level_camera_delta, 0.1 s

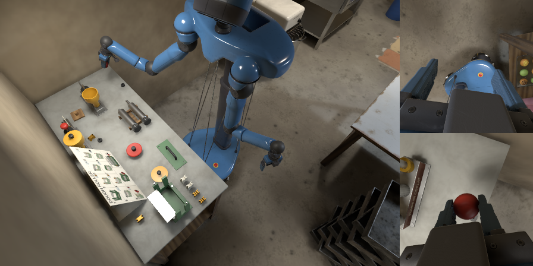R -658 1177 1266, -37 92 13, 32 -1 95, 40. L 442 1325 554, 6 100 -6, -94 4 -33, 94. Base. Camera 1380, 1 86 51, 100 -1 0

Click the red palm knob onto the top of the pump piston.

R471489457499491501491 L500500500 B500500500
